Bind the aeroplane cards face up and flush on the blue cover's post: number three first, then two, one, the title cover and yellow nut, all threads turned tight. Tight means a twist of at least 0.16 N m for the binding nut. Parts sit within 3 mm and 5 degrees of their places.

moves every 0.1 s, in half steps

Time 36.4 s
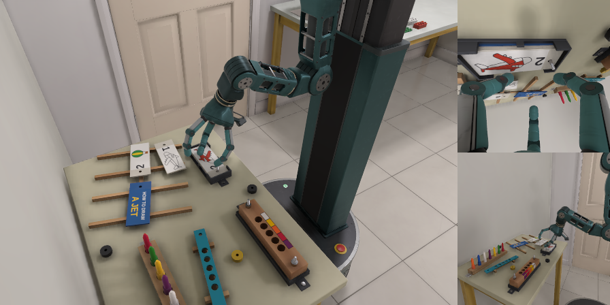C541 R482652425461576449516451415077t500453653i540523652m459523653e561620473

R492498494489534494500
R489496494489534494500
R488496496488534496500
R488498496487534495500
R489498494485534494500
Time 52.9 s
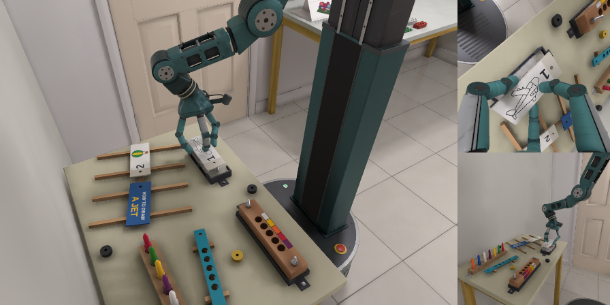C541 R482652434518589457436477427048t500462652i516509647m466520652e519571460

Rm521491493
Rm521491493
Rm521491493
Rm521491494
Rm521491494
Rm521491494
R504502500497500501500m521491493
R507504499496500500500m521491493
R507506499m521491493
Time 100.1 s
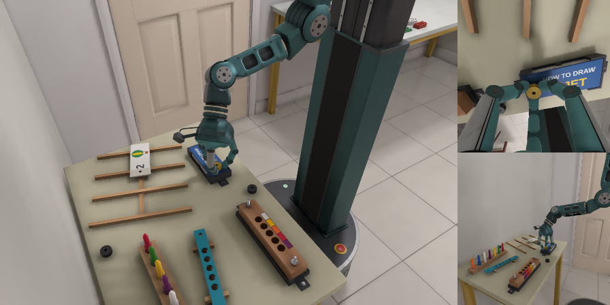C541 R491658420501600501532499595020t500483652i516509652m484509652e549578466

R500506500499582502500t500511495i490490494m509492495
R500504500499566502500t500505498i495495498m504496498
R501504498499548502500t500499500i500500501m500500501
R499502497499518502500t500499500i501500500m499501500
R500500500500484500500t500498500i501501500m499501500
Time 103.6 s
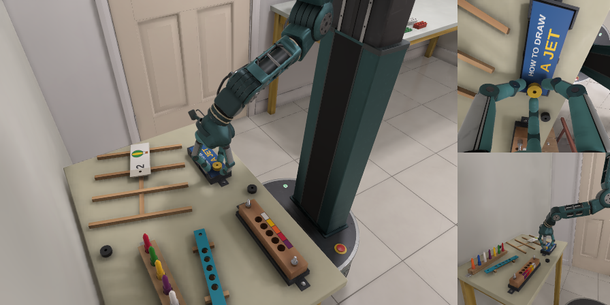C541 R491657420500600500597500525031t500477653i520512653m479512653e552578468

R497502501499468502500t500505500i495497500m504498500
R498500499499486502500t500505500i495497500m505497500
R500500500500496500500t500505500i495497500m505497500
Rt500505500i499499499m505497500
Rt500502499i495497498m504498498
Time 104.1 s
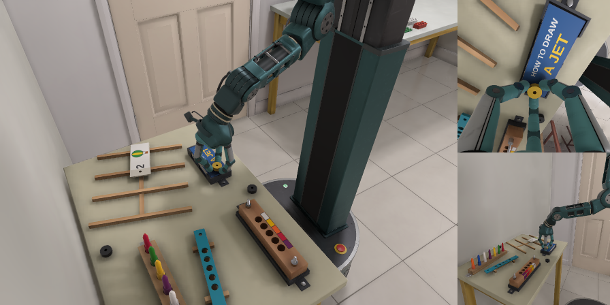C541 R491657420499600500594501535022t500482653i517510654m483510654e553578469

R500502500500510500500t500505497i490494495m509495495
R502502501500524500500t500508495i487492493m512493493
R502502501501544498500t500508496i488493494m511494494
R500500500501568498500
R499500497500588500500i488493494m511494494
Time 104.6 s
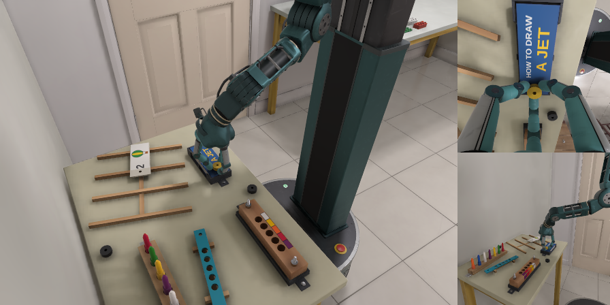C541 R491657420500600500600500494020t500483652i516509653m484509653e551578467

R499500497500600500500m512493494
R499500497500606500500t500509496i487492493m513493493
R499500497500608500500t500510496i485492493m514492493
R499500497500608500500i485491492m515492492
R499500497500608500500
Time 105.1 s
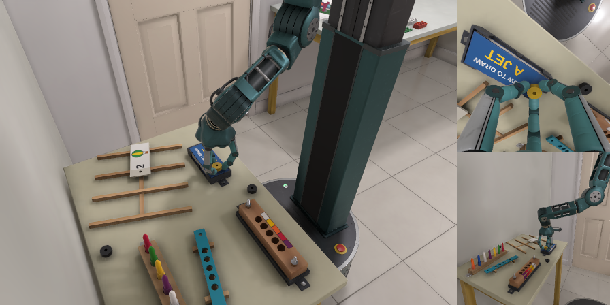C541 R491658420499600500548500413019t500483652i516509653m484509652e540576454

R497500496501608498500
R497500496499608497500
R497500496498608499500
R497500496498608499500
R496500498498608499500
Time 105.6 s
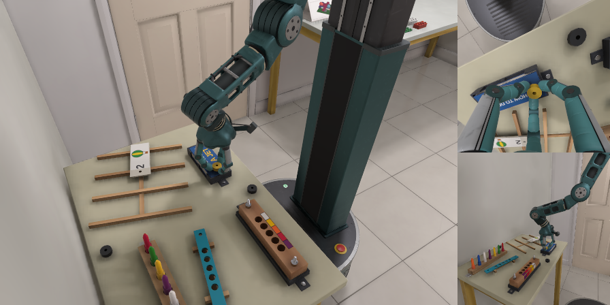C541 R492658420499600500451500413019t500483652i516509653m484509652e528571445

R496502498498610499500
R495502497498610499500
R495500497498610499500
R495500497497608501500
R497502496497608501500
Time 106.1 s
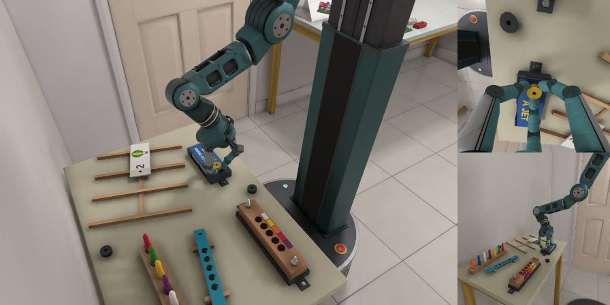C541 R492658420500600501400500496019t500483652i515509653m484509652e524571450

R496502498497610501500
R496500498497610501500
R496502498497610501500
R498502499496610503500
R498500499498608504500
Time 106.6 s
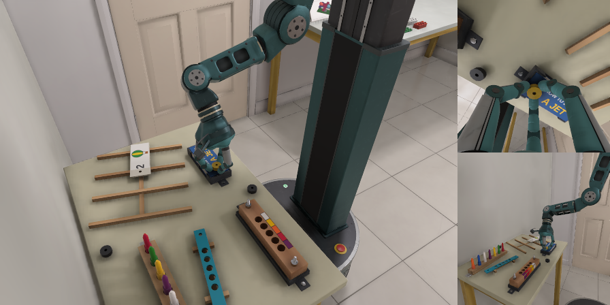C541 R491658420500600501446499584019t500483652i515509653m484509652e535576460

R498500499499608502500
R500502500497608501500
R500502500499608502500
R502502501499602502500
R503502499499590502500
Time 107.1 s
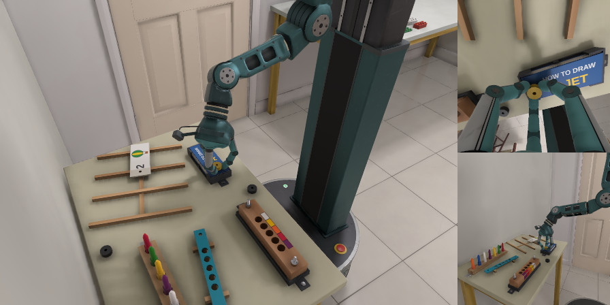C541 R491658420500600500541500591019t500483652i515509653m484509652e551578467

R501500498499574502500t500506497i491495496m509495496
R499500497499556502500t500501499i498499499m502499499
R499500497499530502500t500499500i501500500m499500500
R500500500500496500500t500499500i501501500m499501500
R502500501501466498500t500498500i501501500m499501500
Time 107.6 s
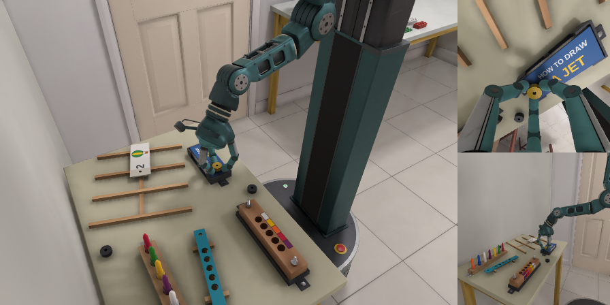C541 R491658420500600500563500578023t500482652i517510653m482511653e554578469

R502500501501442498500t500497500i502501500m498501500
R500500500500424500500t500493500i505503499m495503499
R498498499500408500500
R498496499500398500500m498501500
R496498498498392499500
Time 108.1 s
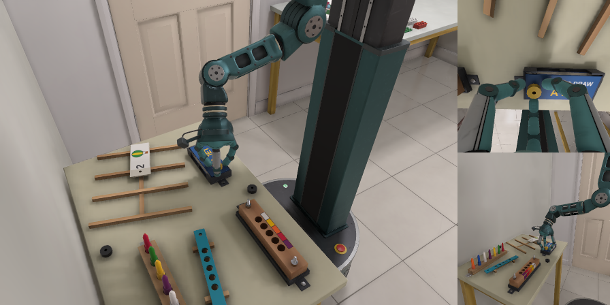C541 R492657420500600500486499599035t500475652i522513652m477513652e547577465

R498500499498392499500
R497500501500392500500
R499500502500392500500
R500500500501392498500
R500500500503392499500
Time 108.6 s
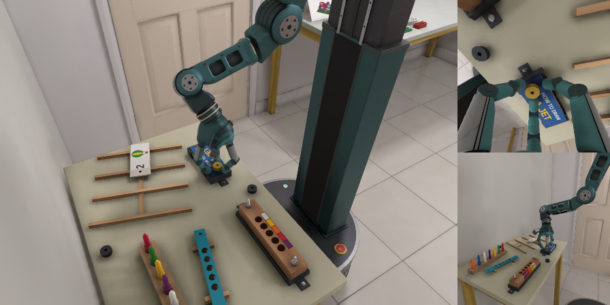C541 R491657420500600500408500539035t500474652i522513652m478513653e530574457

R498498499502392501500
R499498497500394500500
R501500498501394498500
R500500500501392498500
R500500500500392500500
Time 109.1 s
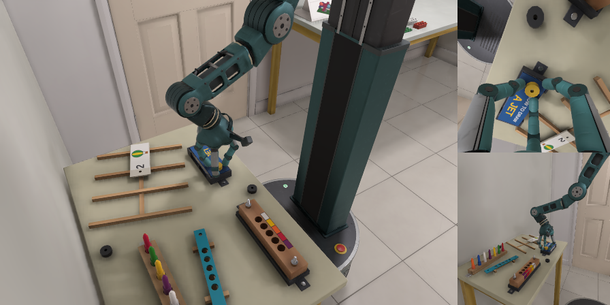C541 R491657420500600500413500451035t500474652i522513652m478513653e523570446

R501500498500392500500
R501500498502392501500
R500500500499394502500
R502500501500394500500
R502500501502392501500
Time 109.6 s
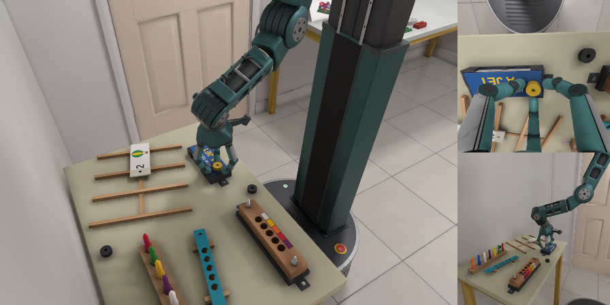C541 R491657420500600500507500400035t500474652i522513652m478513653e532572446

R500500500502392501500
R502500501500394500500
R502500501500394500500
R502500501499392502500
R502500501499392502500
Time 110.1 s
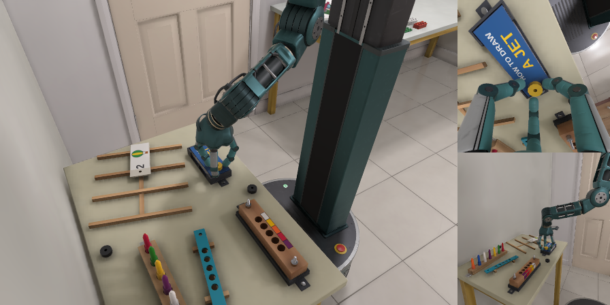C541 R491657420500600500589500455035t500474652i522513652m478513653e544577458

R501500503500396500500
R499502502498404499500
R500502500498416499500t500503500i498499500m503498500
R500502500499436502500t500505500i496498500m505497500
R500502500499458502500
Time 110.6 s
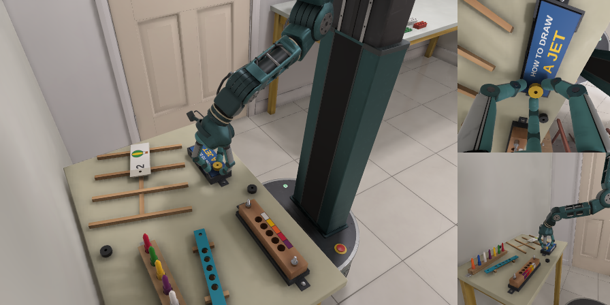C541 R491658420500600500595500530029t500478652i520512652m481511653e552578468

R500502500500480500500t500505500i496498500m505497500
Rt500505500i496498500m505497500
Ri500500501m505497500
R499500502t500505500i501500500m500500499
Rt500502500
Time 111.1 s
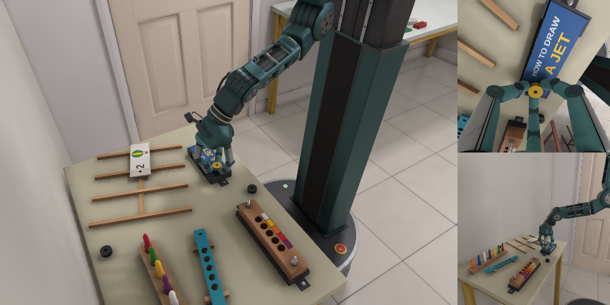C541 R491658420500600500594500535022t500484653i520511653m484509653e553578469

Rt500503498i492496496m508496496
R500502500500506500500t500506496i487492494m514492494
R500500500500522500500
R502500501500542500500t500506497m511494495
R500500500500566500500m511494495
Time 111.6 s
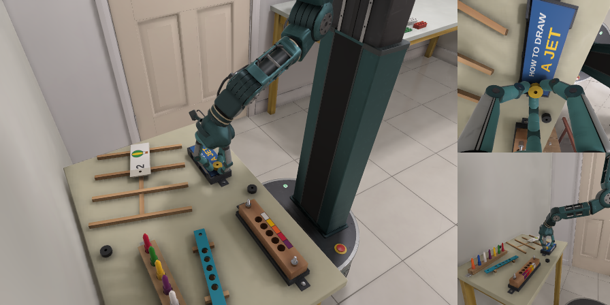C541 R491658420500600500599500512019t500484652i518510652m485508653e552578468

R501500498500586500500m511494495
R499500497500598500500t500507497m512494494
R499500497500604500500t500508496i487493494m513493493
R498500499500608500500t500509496i486492493m514492492
R500500500500608500500i485492493m515492492
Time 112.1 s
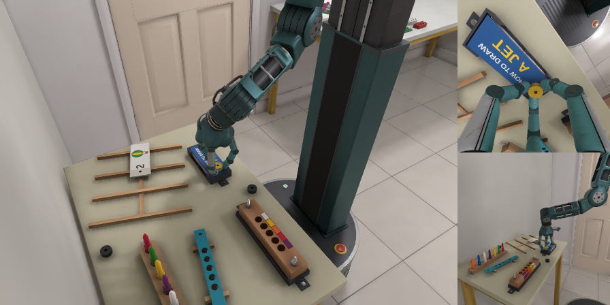C541 R491658420499600499567500426019t500484651i518510652m486508652e543576457

R501500498501608498500m515492493
R501500498501608498500m515492493
R500500496498608499500m515492493
R500500496498608499500
R500502496499608497500
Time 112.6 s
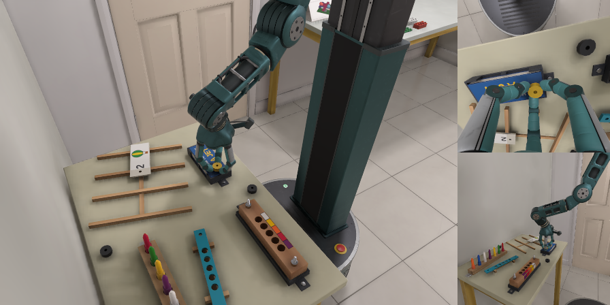C541 R491658420499600500471500404019t500484652i518510652m486508653e530572446

R500502496499608497500
R500500496498608499500
R498500495497608501500
R498502495496608500500
R496502495496608500500
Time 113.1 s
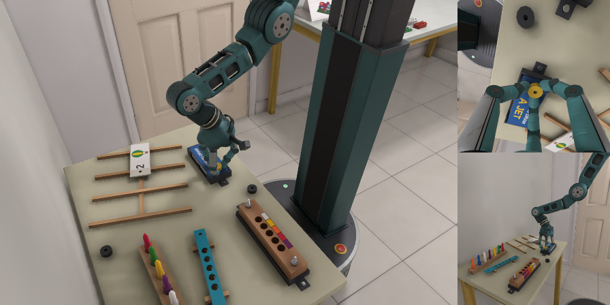C541 R492658420500600501403500474019t500484652i518510652m486508653e523570448

R496502495497610501500
R496502495497610501500
R495502497496610503500
R493502496496610503500
R493502496496610503500
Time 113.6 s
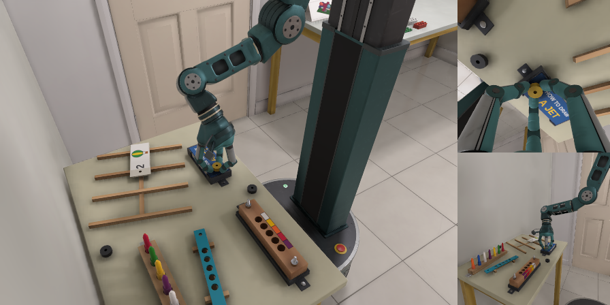C541 R492658420501600501428499569019t500484652i518510652m486508653e532575458

R493502496496610503500
R494502499498608504500
R494502499498610504500
R496502498498610504500
R496502500498604504500
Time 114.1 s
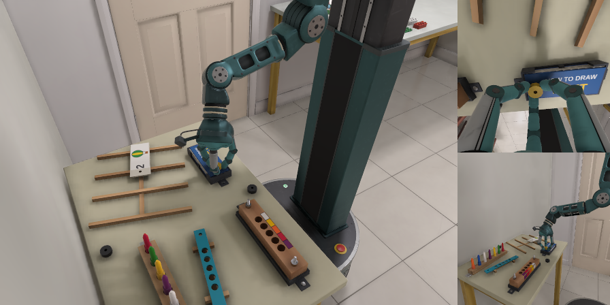C541 R492658420501600501521498598019t500484652i518510652m486508653e548577466

R497502501498592504500
R497502501498578504500t500506497i491494496m510495495
R497502501498560504500t500502499i498499499m502499499
R497502501498536504500t500499500i501500500m499500500
R500500500499502502500t500498500i501501500m499501500
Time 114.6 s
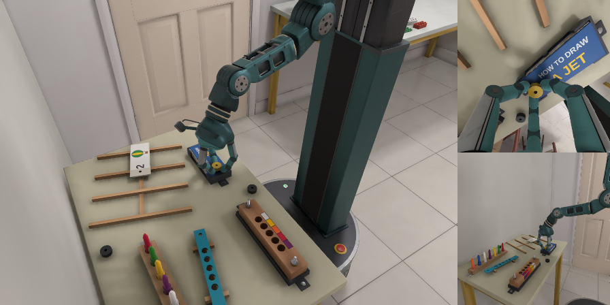C541 R491658420501600500568500573022t500483652i519511653m485509653e553578469

R499500502501468503500t500498500i501501500m499501500
R499500502501444503500t500498500i502501500m498501500
R499500502500426500500t500494500i505503500m493504500
R497498501500410500500t500494501i504502500m492505500
R496498500497396501500i502501500m492505500
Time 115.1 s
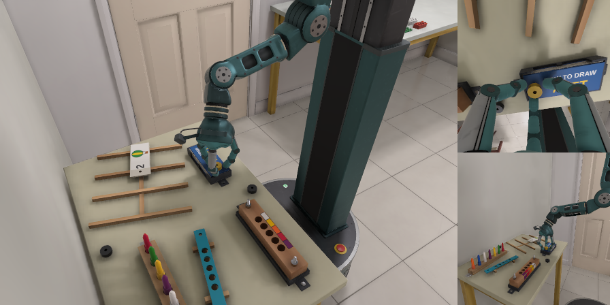C541 R492658420500600501509499600034t500476652i523514653m478513653e549578466

R496498498497394501500t500497501i499499500m497502500
R496498498500392500500t500498500m501500500
R498500499501392498500
R500500500501392498500
R500498500500392500500
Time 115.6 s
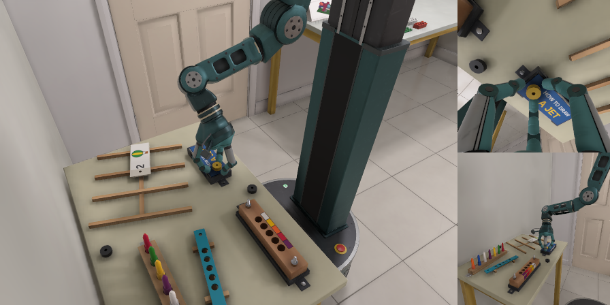C541 R491658420499600500419500559035t500474653i522513653m477513653e533575459

R500498500500394500500
R500500500501392498500
R498500499503392499500
R499500497500392500500
R501500498500392500500
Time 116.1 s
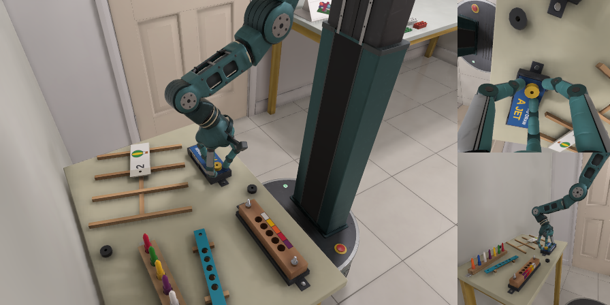C541 R491658420500600499408499461035t500474653i522513653m478513653e523570448

R501500498500394500500
R500498500500394500500
R500498500502392501500
R500500500502392501500
R502502501500394500500
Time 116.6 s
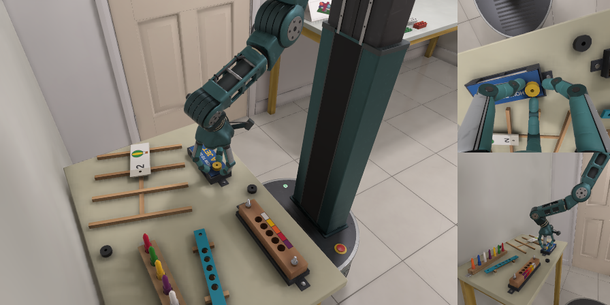C541 R491657420500600500485500401035t500474653i522513653m478513653e529571445

R502500501500394500500
R502500501502392501500
R500500500500392500500
R502500501500394500500
R502500501499394502500
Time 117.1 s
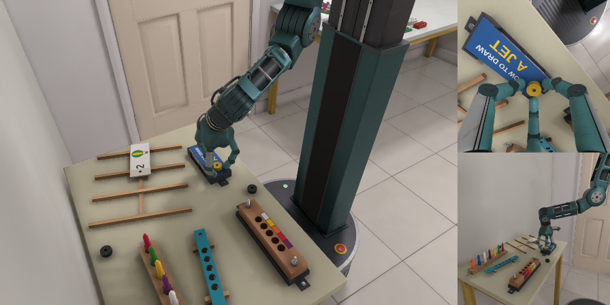C541 R491657420500600500577500436035t500474653i522513653m478513653e542576455

R502500501499394502500
R501500503500394500500
R500502500498402499500
R500504500497414501500t500503500i497498500m503498500
R500502500499434502500t500505500i495497500m505497500
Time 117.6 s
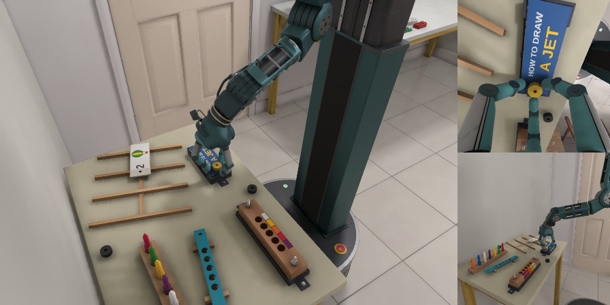C541 R491658420500600500598500521032t500475653i521512653m479512653e551578467

R498502499499456502500t500505500
R497502501500478500500t500505500i495497500m505497500
Rt500505500i499500500m505497500
Rt500505500m505497500
Rt500503500m501499499
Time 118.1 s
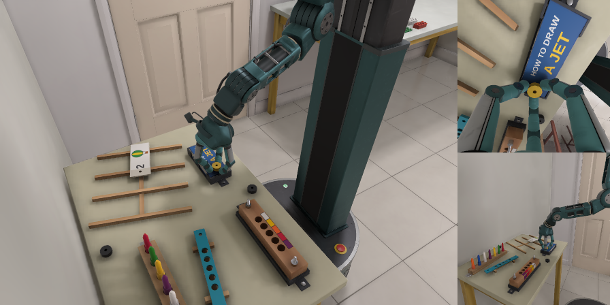C541 R491658420500600500594500535022t500482653i519511653m484509654e553578469

R500502500500502500500t500504498i492495497m507496496
R500502500500516500500t500509495i484491492m514492492
R500502500500534500500t500514492i478488488m520489488
R500500500500556500500t500515492m520489488
R500500500500576500500t500514493
